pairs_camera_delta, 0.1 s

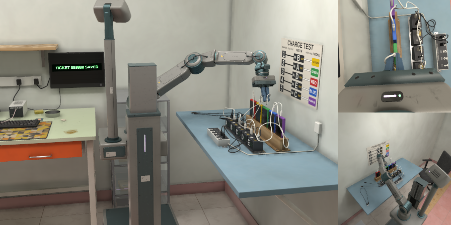R 494 -68 2117, 9 97 -24, -98 5 -17, 6. Base. Camera 670, 0 -97 -25

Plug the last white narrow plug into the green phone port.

position x=-1 y=+3 z=-2 grip=-6 | base forward=+0 left=+0 turn_left=+0.0
